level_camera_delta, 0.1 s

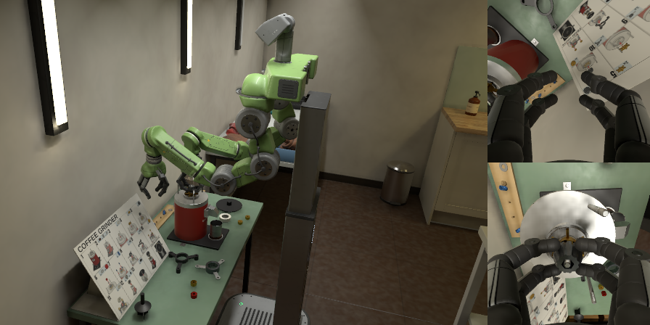R -178 862 1635, 0 100 0, 96 0 -27, 16, tips 19 -17 130, 18 15 131, -18 15 131, -18 -17 131. L -315 791 1468, -7 99 12, -85 0 -52, 30, tips 19 23 147, 18 -23 146, -18 -23 147, -18 23 147. Base. Camera 1811, 3 40 92, 100 -7 0

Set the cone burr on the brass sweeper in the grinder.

R500510500500500500485t500504498i500492496m500491496r500510495 L500500500500500500501i500500500m500500500r500500500 B500500500
